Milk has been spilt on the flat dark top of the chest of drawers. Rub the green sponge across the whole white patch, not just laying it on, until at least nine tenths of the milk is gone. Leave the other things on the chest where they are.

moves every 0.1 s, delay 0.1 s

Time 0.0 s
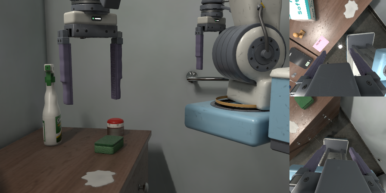C509 R549515485500600500581500559080e611421461 L479522386500600500581500559080e540420399

hold
L500501505500501500500
L499503512500504500500
L499507526500507500500
L498511540500511500500
L498515553500513500500
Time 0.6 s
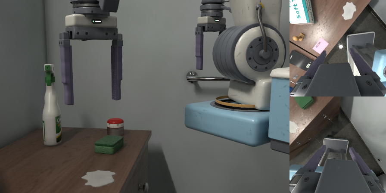C509 R549515485500600500581500559080e611421461 L478524390500600500583500555080e539420400

L497517561500514500500
L496518565501514500500
L497518566501515500500
L497518567501515500500
L497518567501515500500
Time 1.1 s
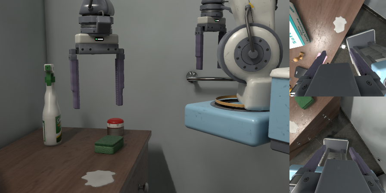C509 R549515485500600500581500559080e611421461 L477531415500600499593500537080e534421404

L496519567501515500500
L496519567501514500500
L496519568501514500500
L496518568501514500500
L497518567501515500500
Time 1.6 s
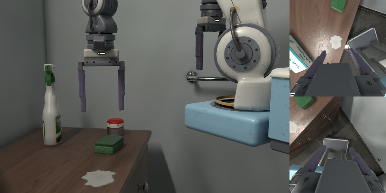C509 R549515485500600500581500559080e611421461 L475538443500600499598500517080e523425415

L497518567501515500500
L497519567501515500500
L497519567501515500500
L496522566501515500500
L496525564501515500500
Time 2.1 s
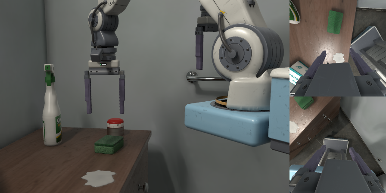C509 R549515485500600500581500559080e611421461 L473546470500600499600500496080e515433432

L497532557501514500500
L498538548501514500500
L499539534501513501500
L499535519501511501500
L499524508
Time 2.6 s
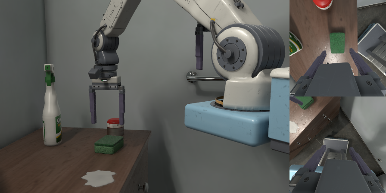C509 R549515486500600500581500559080e611421461 L472560491500600500597500476080e509447448

L499513502500504500500
L500505501
hold
hold
hold
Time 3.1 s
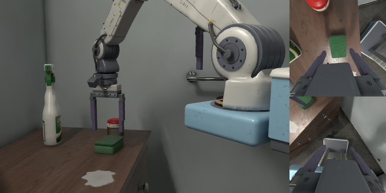C509 R549515485500600500581500559080e611421461 L471565492500600500596500471080e507452451

L501505500
L502512501
L503522501
L502528501
L502528501
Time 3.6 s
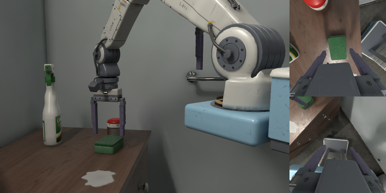C509 R549515485500600500581500559080e611421461 L472569492500600500596500472080e506453452

L500523501
L500514500
hold
hold
L501501500500500500461
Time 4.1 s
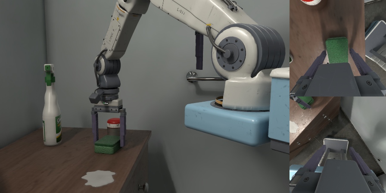C509 R549515485500600500581500559080e611421461 L472576492500600500596500471080e504458455

L500500500
hold
L500500500
hold
hold
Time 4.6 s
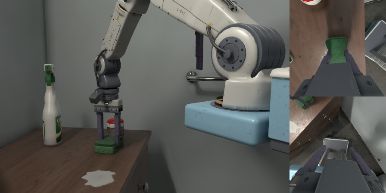C509 R549515485500600500581500559080e611421461 L472576492500600500596500471043e504458455

L500494498
L500487494
L500478484
L501473472
L501476458
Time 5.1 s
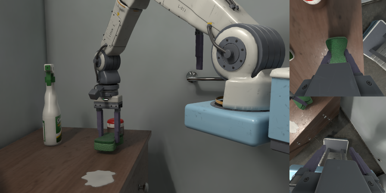C509 R549515486500600500581500559080e611421461 L472572490500600500596500471043e505456453

L501484447
L501496441
L502505440
L502516447
L502524458
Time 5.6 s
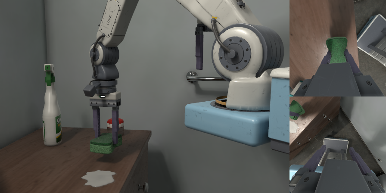C509 R549515485500600500581500559080e611421461 L473568468500600500596500471043e505445441

L501525472
L501522484
L500513492
L500507497
hold
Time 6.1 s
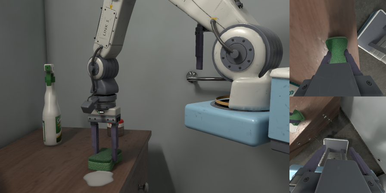C509 R549515485500600500581500559080e611421461 L473576458500600500596500471043e500447438

hold
hold
hold
L499501496
L497501488
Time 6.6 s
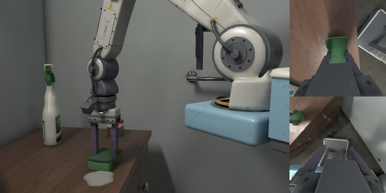C509 R549515485500600500581500559080e611421461 L473577458500600500596500471043e500447438

L494501479
L491501470
L490501466
L489500463
L489500462
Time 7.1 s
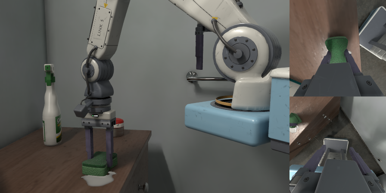C509 R549515485500600500581500559080e611421461 L471577449500600500596500471043e497447434

L488501462
L493501462
L500501464
L511500471
L523501481
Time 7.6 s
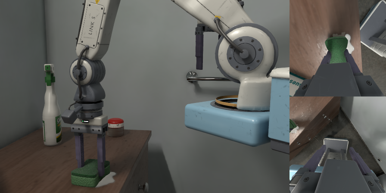C509 R549515485500600500581500559080e611421461 L468577434500600500596500471043e494445424

L528501497
L527501513
L522501526
L517501534
L514501535
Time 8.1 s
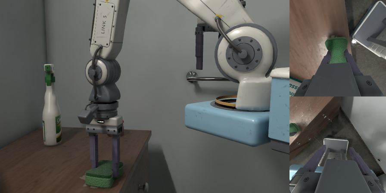C509 R549515485500600500581500559080e611421461 L477577436500600500596500471043e497443425

L511501532
L508501525
hold
hold
hold
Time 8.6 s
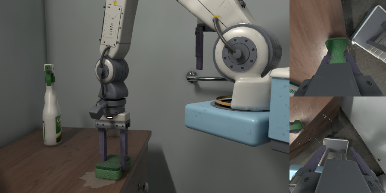C509 R549515485500600500581500559080e611421461 L481577446500600499596500471043e500444433

L501501502
hold
L501499502
L500494504
L499486508
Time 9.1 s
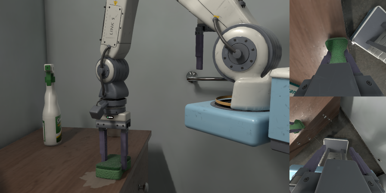C509 R549515485500600500581500559080e611421461 L481577446500600500596500471043e501444433

L497477518
L495472530
L493476544
L491484555
L490492561
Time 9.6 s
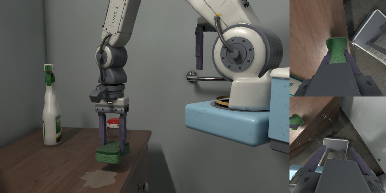C509 R549515485500600500581500559080e611421461 L479568457500600500596500471043e506440434

L489497563
L489500564
L489505563
L491514555
L493523545
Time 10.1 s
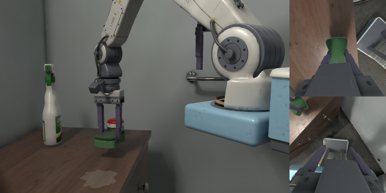C509 R549515485500600500581500559080e611421461 L474568482500600499596500471043e507447446

L496526529
L498523517
L498514508
L499507503
hold
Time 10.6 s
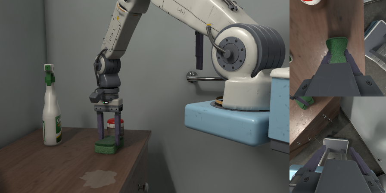C509 R549515485500600500581500559080e611421461 L472576492500600499596500472043e504458455

hold
hold
hold
L500500500500500500537
hold
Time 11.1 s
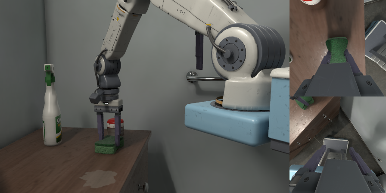C509 R549515485500600500581500559080e611421461 L472576492500600500596500471043e504458455

hold
hold
L500497500
L500491500
L500480500
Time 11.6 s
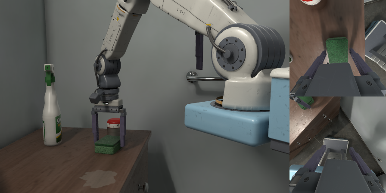C509 R549515485500600500581500559080e611421461 L472576492500600500596500471080e504458455

L500467500
L500458500
L500453500
L500457500
L500465500
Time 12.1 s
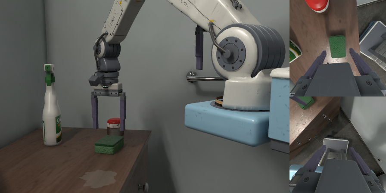C509 R549515485500600500581500559080e611421461 L472562492500600500596500472080e508451451

L500477500
L500487500
hold
hold
hold
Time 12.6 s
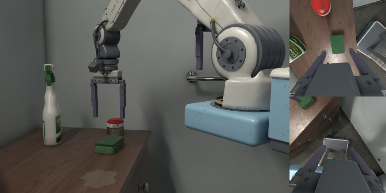C509 R549515485500600500581500559080e611421461 L472554492500600500596500472080e510446448

hold
hold
hold
hold
hold
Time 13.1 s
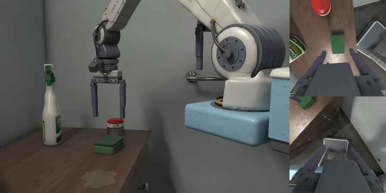C509 R549515485500600500581500559080e611421461 L472554492500600500596500472080e510446448

hold
hold
hold
hold
hold
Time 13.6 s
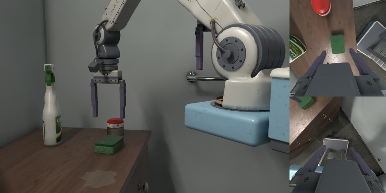C509 R549515485500600500581500559080e611421461 L472554492500600500596500472080e510446448

hold
hold
hold
hold
hold
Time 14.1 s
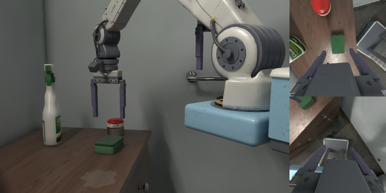C509 R549515485500600500581500559080e611421461 L472554492500600500596500472080e510446448

done
